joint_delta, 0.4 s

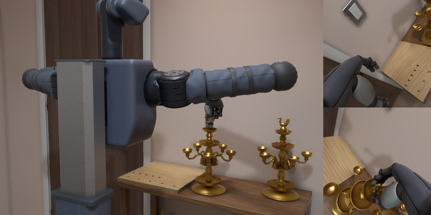R joints 107 65 -105 130 65 -62 56, 473 -201 289, 0 0 -100, 96 29 0, 16, tips 10 31 123, 25 61 125, 7 64 125, -10 43 56, -22 42 51. L joints 95 71 -81 127 -98 67 -150, 460 220 343, 0 0 -100, -87 50 0, 77, tips 15 -1 124, 24 -92 125, 6 -92 125, -10 -40 66, -21 -39 60. Torso joints 726. Base. Camera -876 -654 529, 89 45 -12, 45 -89 0

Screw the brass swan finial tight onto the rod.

R501400501511443285873484t514529488i496486495m498482492r500500500l500500500 L500498500499499501501501t500500500i500500500m500500500r500500499l500500500 B500500500
